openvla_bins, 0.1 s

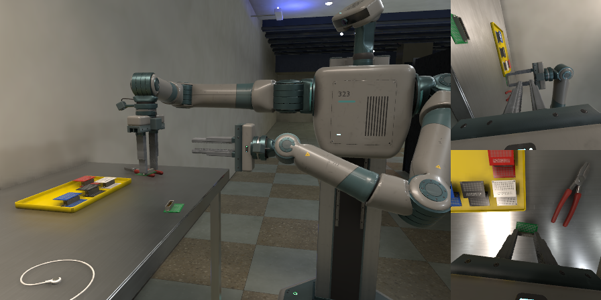R -242 56 989, 0 99 17, 38 -16 91, 43. L -82 -13 904, -97 -4 26, -1 -99 -17, 19. Camera 274, 0 -99 -17

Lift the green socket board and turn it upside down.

132 124 125 128 162 134 68 128 128 128 128 128 128 39
